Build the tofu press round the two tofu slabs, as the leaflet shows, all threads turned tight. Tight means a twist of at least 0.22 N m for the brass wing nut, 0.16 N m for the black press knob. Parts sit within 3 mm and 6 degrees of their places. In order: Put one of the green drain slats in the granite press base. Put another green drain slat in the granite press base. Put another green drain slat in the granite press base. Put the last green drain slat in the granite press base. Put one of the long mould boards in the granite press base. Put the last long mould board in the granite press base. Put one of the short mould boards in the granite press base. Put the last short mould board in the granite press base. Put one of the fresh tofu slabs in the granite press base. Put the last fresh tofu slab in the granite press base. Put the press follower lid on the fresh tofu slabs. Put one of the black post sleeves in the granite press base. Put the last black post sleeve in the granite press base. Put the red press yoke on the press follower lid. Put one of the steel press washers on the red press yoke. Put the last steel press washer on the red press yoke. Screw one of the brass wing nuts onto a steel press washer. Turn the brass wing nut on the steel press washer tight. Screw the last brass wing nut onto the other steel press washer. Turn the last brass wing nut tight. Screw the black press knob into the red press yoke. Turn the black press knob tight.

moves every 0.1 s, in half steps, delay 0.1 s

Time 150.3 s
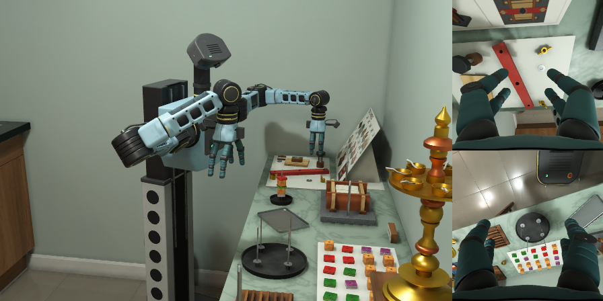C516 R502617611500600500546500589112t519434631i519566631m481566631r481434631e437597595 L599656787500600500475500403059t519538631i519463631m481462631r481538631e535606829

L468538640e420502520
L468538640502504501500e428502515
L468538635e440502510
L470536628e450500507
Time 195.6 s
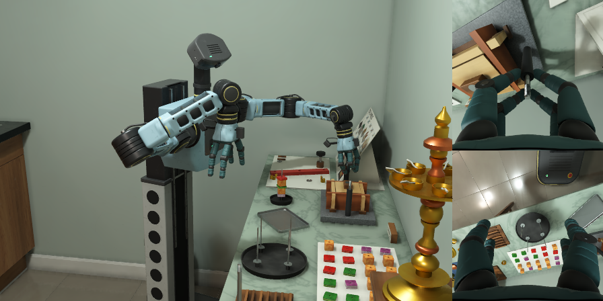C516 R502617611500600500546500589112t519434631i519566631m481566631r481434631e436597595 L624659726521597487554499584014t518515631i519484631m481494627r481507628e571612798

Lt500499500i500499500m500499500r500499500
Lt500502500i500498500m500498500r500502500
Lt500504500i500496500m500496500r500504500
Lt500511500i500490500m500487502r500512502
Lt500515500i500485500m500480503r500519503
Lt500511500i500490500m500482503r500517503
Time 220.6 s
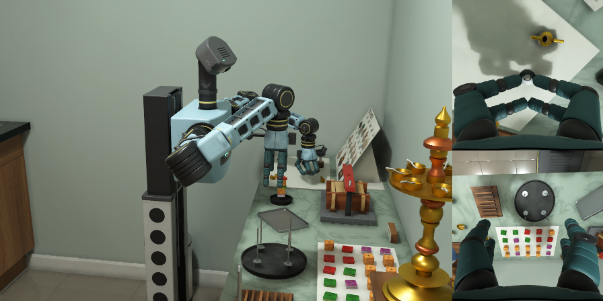C516 R536617592500600500519500598112t519434631i519566631m481566631r481434631e477597558 L588680769500600500534500406013t519514609i519485609m481493605r481508605e523609807

L518428370500520500500e580506464
L518438361500522500500
L517440358500522500500
L517440358500522500500
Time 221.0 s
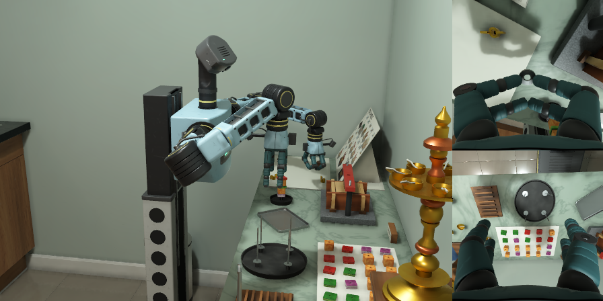C516 R536617592500600500519500598112t519434631i519566631m481566631r481434631e477597558 L592668748500600500522500403013t519514609i519485609m481493605r481508605e535610802

L517440358500522500500
L518440357500522500500
L518440357498522499500
L518442357498524499500
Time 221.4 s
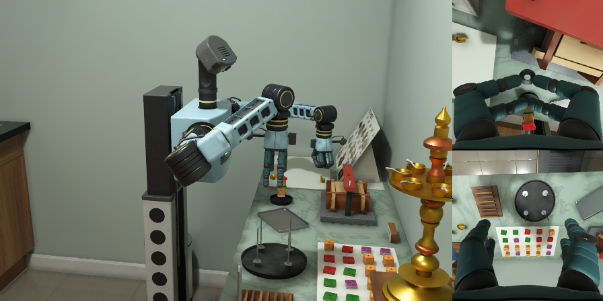C516 R536617592500600500519500598112t519434631i519566631m481566631r481434631e477597558 L596658723500600501510501400013t519514609i519485609m481493605r481508605e552611789

L518446357498524499500
L518454357498524499500
L518460354498524499500e550474365
L518470354498524499500e535474364
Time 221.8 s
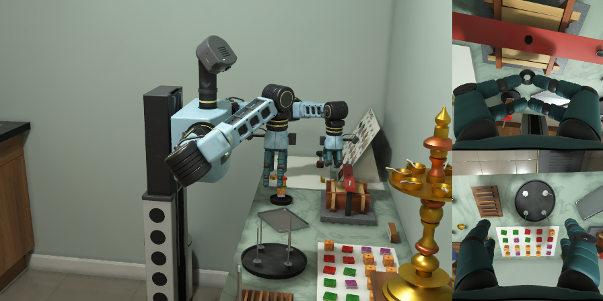C516 R536617592500600500519500598112t519434631i519566631m481566631r481434631e477597558 L600649698499600501495501400013t519514609i519485609m481493605r481508605e566609768

L517482363498522499500
L513510399498516499500
L507536442
L503536479497504498500
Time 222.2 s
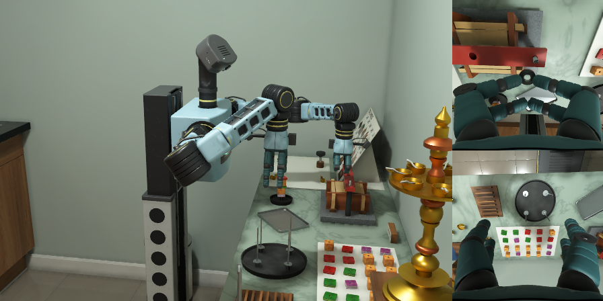C516 R536617591500600500519500598112t519434631i519566631m481566631r481434631e477597558 L602647676499600501483501401013t519514609i519485609m481493605r481508605e571605746

L501524498
L501508503
hold
hold
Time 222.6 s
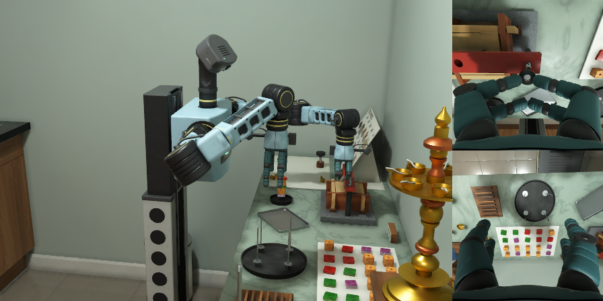C516 R536617592500600500519500598112t519434631i519566631m481566631r481434631e477597558 L603651675499600500482500402013t519514609i519485609m481493605r481508605e571607743

Li500508495
hold
hold
L499498506
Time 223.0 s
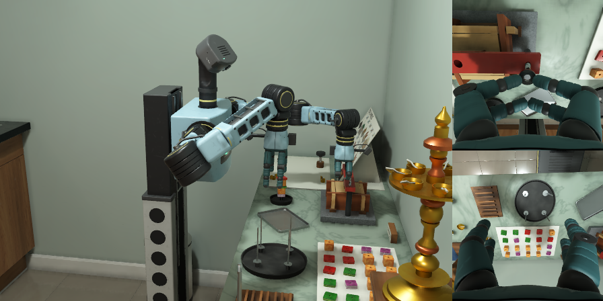C516 R536617591500600500519500598112t519434631i519566631m481566631r481434631e477597558 L603651675499600500482500402013t519514609i519485609m481493605r481508605e571607743

hold
hold
L498500503
L498500503
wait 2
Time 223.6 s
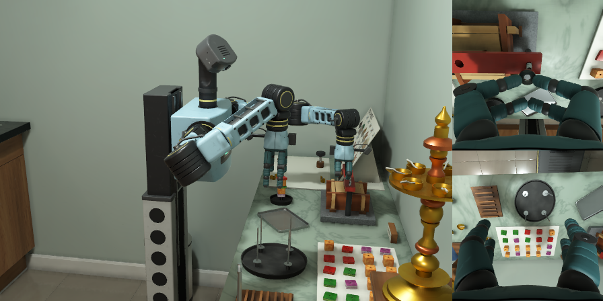C516 R536617591500600500519500598112t519434631i519566631m481566631r481434631e477597558 L603651675499600500482500402013t519514609i519485609m481493605r481508605e571607744

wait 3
L501498503
L504500500
L507500499
L508500498
L508498498
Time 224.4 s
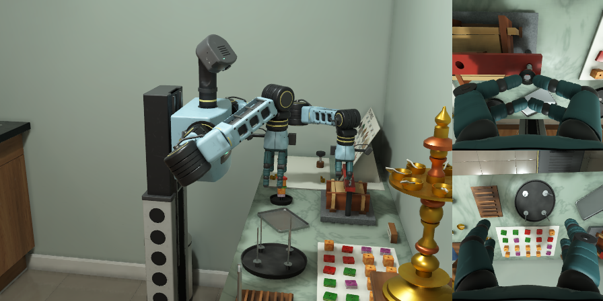C516 R536617591500600500519500598112t519434631i519566631m481566631r481434631e477597558 L604651675499600500482500402013t519514609i519485609m481493605r481508605e571607743

L508498498
L505500498
L503504499
L499508502
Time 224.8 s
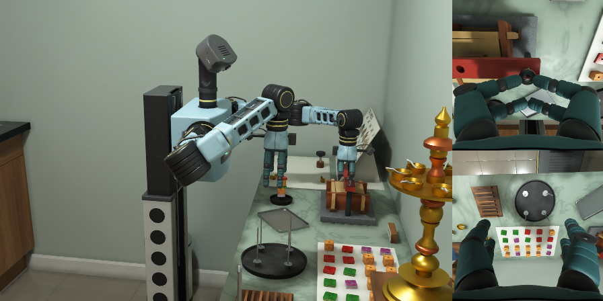C516 R536617591500600500519500598112t519434631i519566631m481566631r481434631e477597558 L606651674499600500483500402013t519514609i519485609m481493605r481508605e571607742

L499510502
L498512503
L499512502
L498514503
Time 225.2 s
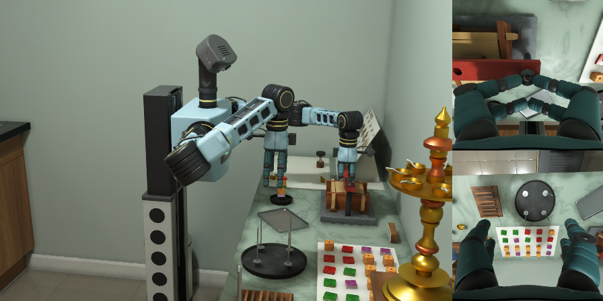C516 R536617591500600500519500598112t519434631i519566631m481566631r481434631e477597558 L606653674499600500482500402012t519514609i519485609m481493605r481508605e571607742

L499514502
L498514503
L498514503
L498510503
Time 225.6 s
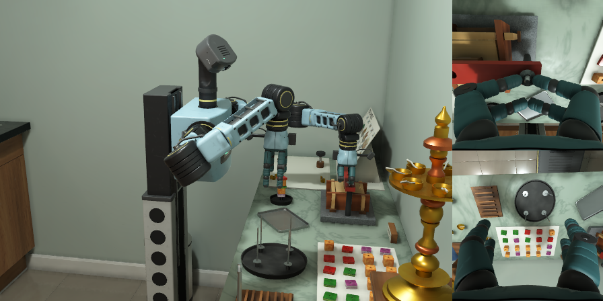C516 R536617591500600500519500598112t519434631i519566631m481566631r481434631e477597558 L606655674500600500482500402012t519514609i519485609m481493605r481508605e571609742

hold
hold
hold
hold
Lt500496498i500508494
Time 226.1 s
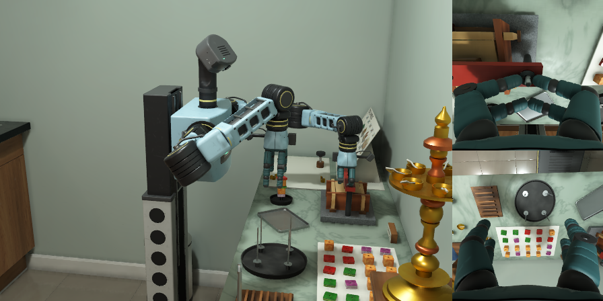C516 R536617591500600500519500598112t519434631i519566631m481566631r481434631e477597558 L606657674500600500482500402012t519514609i519485609m481493605r481508605e571609742

L497500501
hold
hold
Lt500498499i500504497
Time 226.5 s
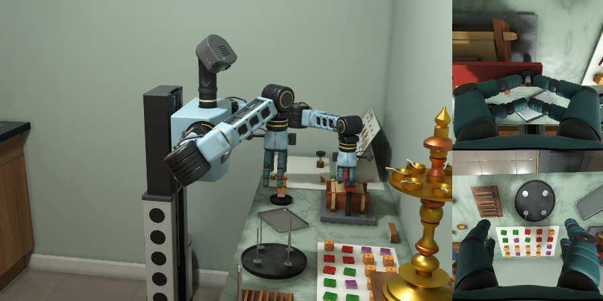C516 R536617592500600500519500598112t519434631i519566631m481566631r481434631e477597558 L606657674500600500482500402012t519514609i519485609m481493605r481508605e571609742

Lt500500499i500500501
Lt500502500i500498500m500498500r500502500
L499500502t500505500i500495500m500495500r500505500
Lt500505500i500494500m500495500r500505500
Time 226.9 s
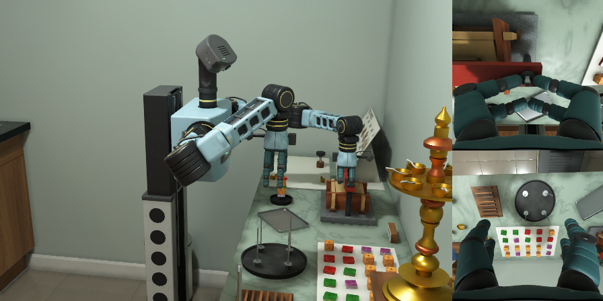C516 R536617591500600500519500598112t519434631i519566631m481566631r481434631e477597558 L606657674500600500482500402014t519515609i519485609m481492605r481509605e571609742

Lt500503500i500497500m500492502r500507502
Lm500493503r500506503
Lm500494503r500505503
L498484503
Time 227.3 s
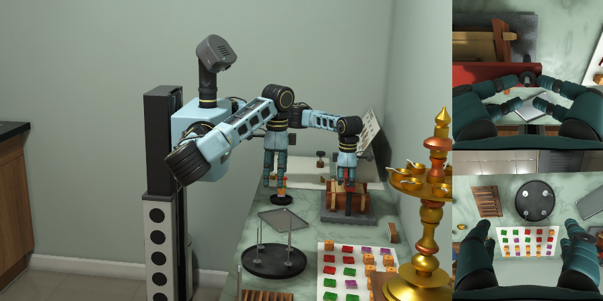C516 R536617591500600500519500598112t519434631i519566631m481566631r481434631e477597558 L606657674499600500482500402022t519519609i519480609m481484607r481516607e571609742

L497458505m500498501r500502501
L493438526500494500500
L485436560500484500500
L478458600500472500500
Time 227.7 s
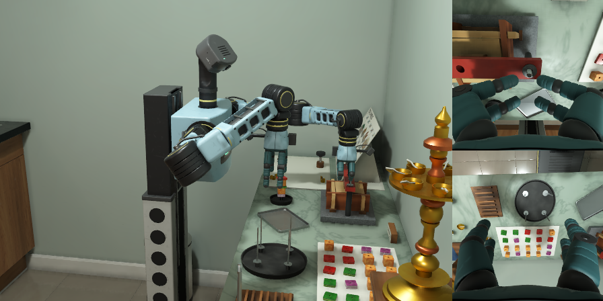C516 R536617591500600500519500598112t519434631i519566631m481566631r481434631e477597558 L605650676500600500484500401022t519519609i519480609m481482609r481518609e571607743

L471490630500466500500
L467514644501462503500
L464526650501460503500
L464530650501458503500
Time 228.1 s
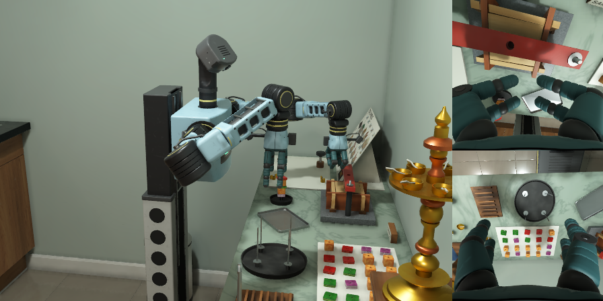C516 R536617592500600500519500598112t519434631i519566631m481566631r481434631e477597558 L601648697500600499504499400022t519519609i519480609m481482609r481518609e568607762

L463532651502458501500
L463532651502458501500
L463532651501458503500
L463534651501458503500
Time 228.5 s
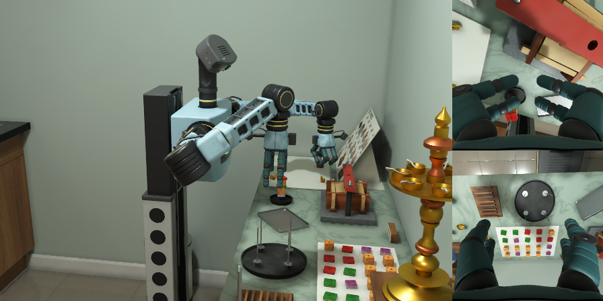C516 R536617592500600500519500598112t519434631i519566631m481566631r481434631e477597558 L594653722501600499528499404022t519519609i519480609m481482609r481518609e556609784

L464532650501458503500
L464532650503458502500
L463532649503458502500
L463532649502458501500
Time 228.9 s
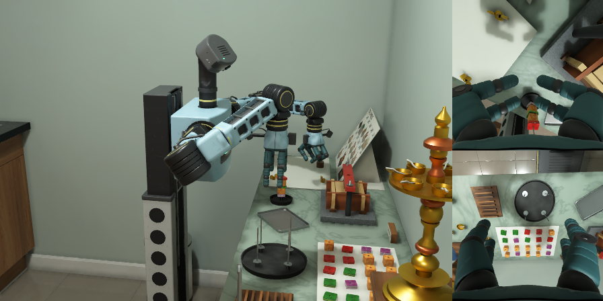C516 R536617592500600500519500598112t519434631i519566631m481566631r481434631e477597558 L588659747500600499551499414022t519519609i519480609m481482609r481518609e537609801

L463530649502460501500e387480542
L464530650502460501500e396480531
L465530648502460501500e405486522
L465530648502458501500e413482513
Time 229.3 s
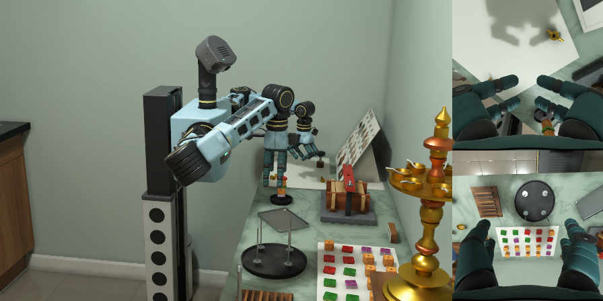C516 R536617592500600500519500598112t519434631i519566631m481566631r481434631e477597558 L582665773500600499570500429022t519519609i519480609m481482609r481518609e517605809

L464530647503458499500e423484507
L464532647503460499500
L464530647503460499500
L465530648502460501500
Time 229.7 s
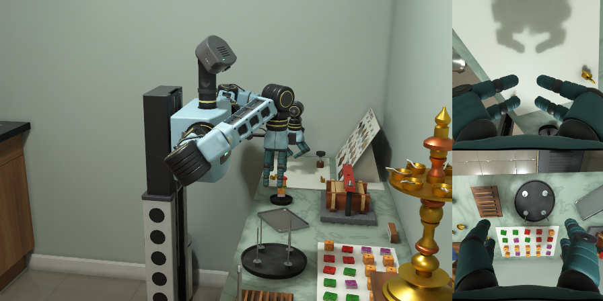C516 R536617592500600500519500598112t519434631i519566631m481566631r481434631e477597558 L576670798500600499585500448022t519519609i519480609m481482609r481518609e503602811

L464530647502460501500
L466530643503460499500
L466532639503460499500e497506501
L472536620503466499500e506512501
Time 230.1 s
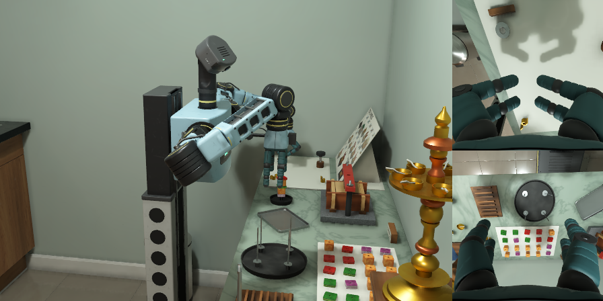C516 R536617592500600500519500598112t519434631i519566631m481566631r481434631e477597558 L570676823500600499595500470022t519519609i519480609m481482609r481518609e498600810

L480544589503476499500
L487540552503486499500
L494524524
hold
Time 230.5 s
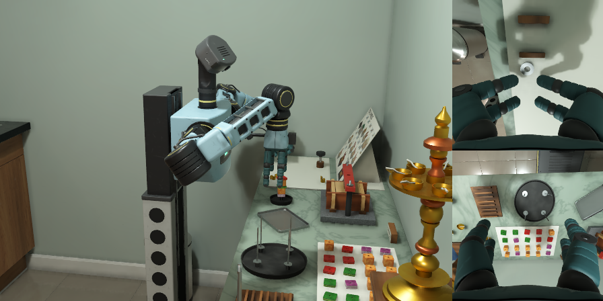C516 R536617592500600500519500598112t519434631i519566631m481566631r481434631e477597558 L566683838500600499599500484022t519519609i519480609m481482609r481518609e499602811

hold
hold
hold
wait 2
L499498497
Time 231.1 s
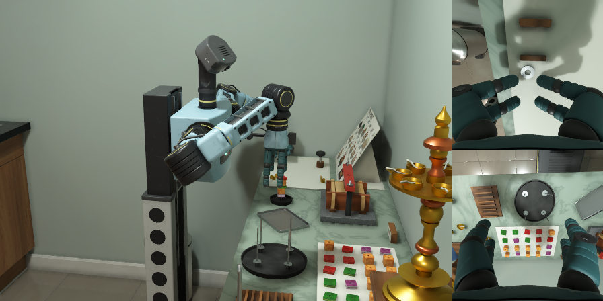C516 R536617592500600500519500598112t519434631i519566631m481566631r481434631e477597558 L566683839500600500599500484022t519519609i519480609m481482609r481518609e500602811

L500498496
hold
hold
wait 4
L497514496
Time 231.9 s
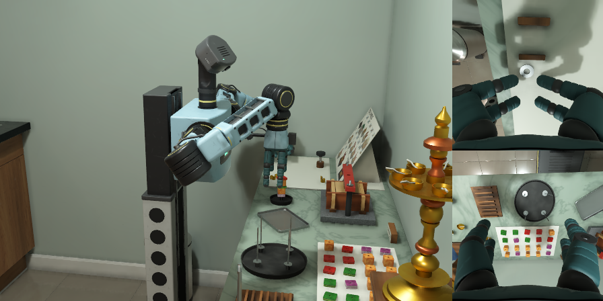C516 R536617592500600500519500598112t519434631i519566631m481566631r481434631e477597558 L567683838500600500599500484022t519519609i519480609m481482609r481518609e500602811

L497528494
L497538494
L497534496
L497524498
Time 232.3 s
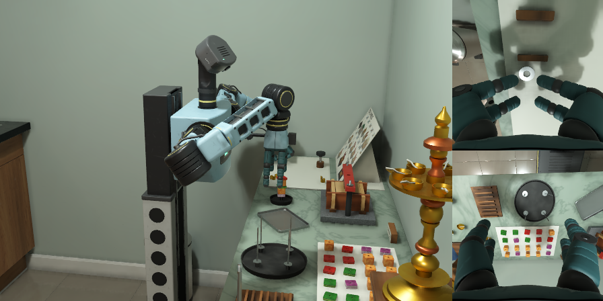C516 R536617592500600500519500598112t519434631i519566631m481566631r481434631e477597558 L566688837500600500599500484022t519519609i519480609m481482609r481518609e501603811

hold
hold
hold
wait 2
Lt500495500i500505500m500505500r500495500
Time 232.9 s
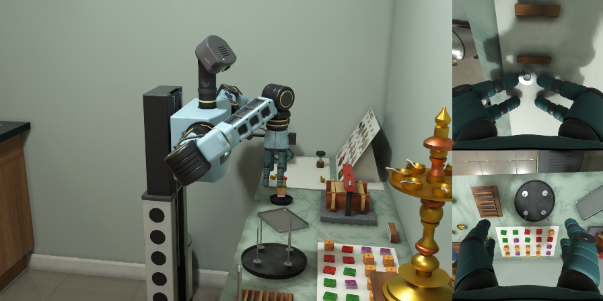C516 R536617592500600500519500598112t519434631i519566631m481566631r481434631e477597558 L566690837500600500599500484022t519519609i519481609m481482609r481518609e502603811

hold
Lt500495500i500505500
Lt500501500i500499500m500505500r500495500
Lt500499500i500501500m500501500r500499500
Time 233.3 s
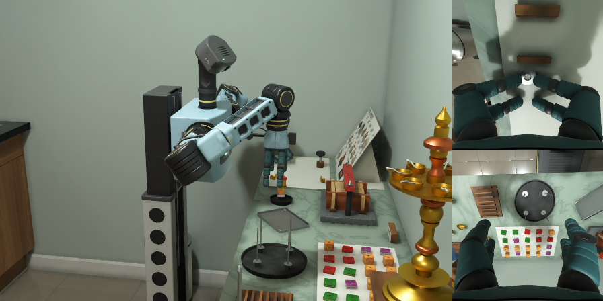C516 R536617592500600500519500598112t519434631i519566631m481566631r481434631e477597558 L566690837500600500599500484013t519514609i519485609m481486609r481514609e502603811

Lt500497498i500504498m500503498r500497498
Lt500495498i500507497m500504497r500496497
Lt500495497i500507496m500505496r500495496
Lm500504498r500496498
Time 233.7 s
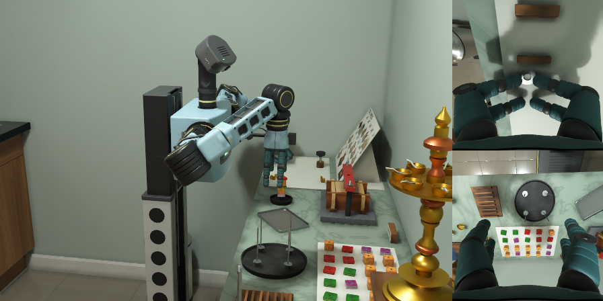C516 R536617592500600500519500598112t519434631i519566631m481566631r481434631e477597558 L566690837500600500599500484013t519514609i519485609m481490607r481510607e502603811

hold
hold
L499474497
L502448492500502500500
L513424468500512500500
